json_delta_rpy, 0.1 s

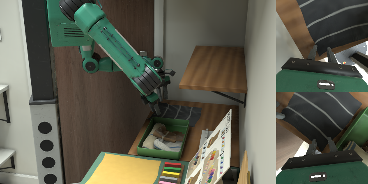R 437 14 849, 36 15 -92, 37 -93 0, 40. L 513 191 847, 14 -17 -98, -82 -57 -2, 36. Base. Camera 113 -1744 1629, 12 93 -35, 99 -13 -1

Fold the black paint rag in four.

{"right": {"position": {"x": -1.5, "y": 0.7, "z": -5.2}, "rotation": {"roll": 0.1, "pitch": 0.2, "yaw": -0.2}}, "left": {"position": {"x": -1.3, "y": 0.2, "z": -5.0}, "rotation": {"roll": 0.5, "pitch": 0.9, "yaw": -0.3}}}
